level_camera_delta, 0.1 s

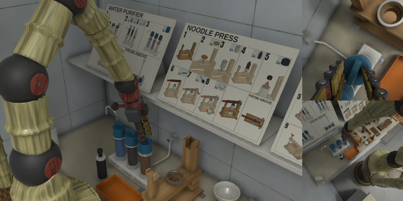R -32 744 1056, 21 96 20, -18 24 -95, 32. Camera 992, 0 48 88, 100 1 0

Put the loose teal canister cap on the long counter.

R499499498488444489468
